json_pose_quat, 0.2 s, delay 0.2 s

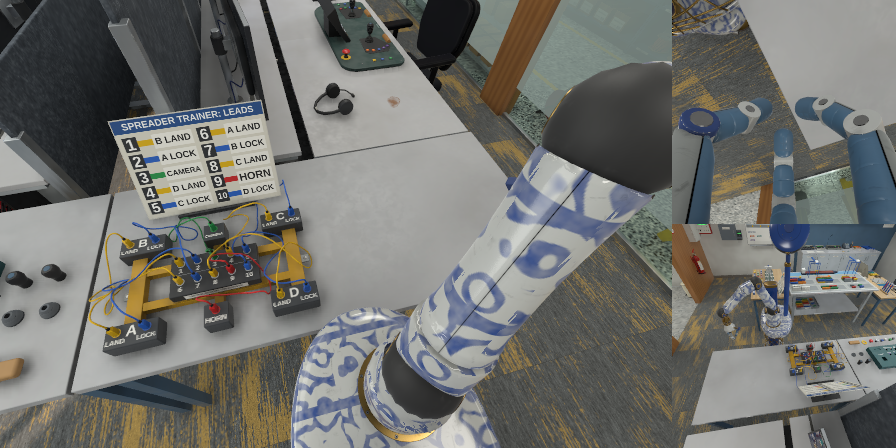R 288 -361 1039, 2 3 -100, 60 -80 -1, 23, tips 0 -20 146, 17 10 147, -17 10 146. Base. Camera 11 134 1585, 56 -13 -81, -23 -97 0
{"arm": {"position": [0.288, -0.361, 1.039], "rotation": [0.013, -0.949, -0.316, -0.016], "gripper": 0.023, "thumb": [0.000, -0.020, 0.146], "index": [0.017, 0.010, 0.147], "middle": [-0.017, 0.010, 0.146]}, "base": [0.000, 0.000, 0.000]}

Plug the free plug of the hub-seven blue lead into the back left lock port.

{"arm": {"position": [0.265, -0.389, 1.039], "rotation": [0.001, -0.958, -0.286, -0.003], "gripper": 0.024, "index": [0.017, 0.009, 0.147], "middle": [-0.018, 0.009, 0.146]}}
